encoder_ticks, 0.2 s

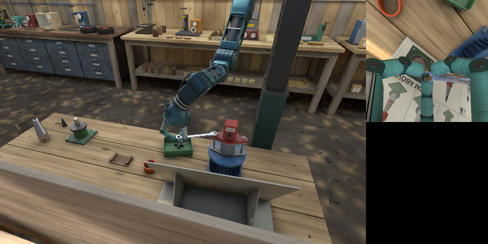R joints -82 34 63 -36 -80 -116, 218 503 195, 0 0 -100, -95 -31 0, 13, tips 0 -13 134, 13 7 134, -14 8 134. Torso joints 834. Base. Camera -11 1066 692, 29 -78 -56, -94 -34 -1
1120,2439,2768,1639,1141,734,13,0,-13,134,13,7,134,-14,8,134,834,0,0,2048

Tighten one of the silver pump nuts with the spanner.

1133,2421,2802,1624,1093,773,0,-1,-5,130,-12,2,114,14,-1,109,834,0,0,2048
